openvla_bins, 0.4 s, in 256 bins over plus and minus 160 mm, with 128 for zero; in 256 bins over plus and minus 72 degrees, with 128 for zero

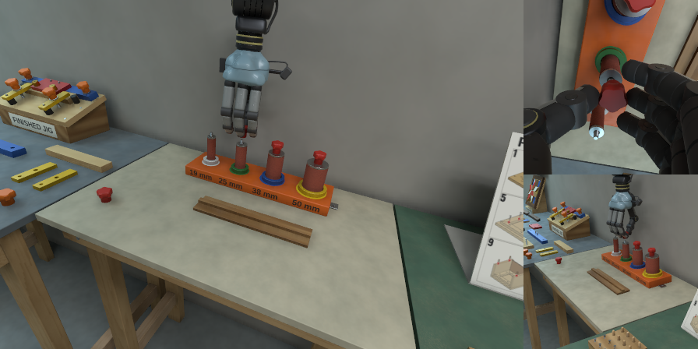R -48 -126 666, -11 87 48, -14 47 -87, 25, tips 0 -23 175, 30 19 177, 0 25 179, -30 19 177. Camera 384, 12 -86 -49

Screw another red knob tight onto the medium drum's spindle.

127 135 133 128 128 128 18 128 128 128 128 128 128 128 128 128 128 128 128
